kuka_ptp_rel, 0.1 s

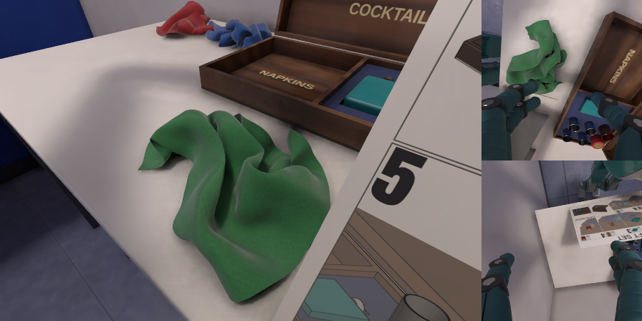R joints 11 146 13 79 -34 109 98, 310 -393 475, 0 0 -100, 0 100 0, 126, tips 0 -75 146, 12 74 147, -12 74 147. L joints 84 84 -59 132 -75 85 91, 336 222 175, 4 -10 -99, 92 39 0, 70, tips 0 49 146, 12 -39 147, -12 -37 147. Torso joints 482. Base. Head 46 43. Camera 166 60 183, 51 53 -68, 72 -70 0

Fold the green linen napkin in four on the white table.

L: PTP_REL {A1 -0.87, A2 -0.15, A3 0.36, A4 -0.81, A5 0.15, A6 -0.67, A7 -4.97}
L: GRIP(57.4)
L: SET_thumb({thumb_x 0.0, thumb_y -2.6, thumb_z 0.0})
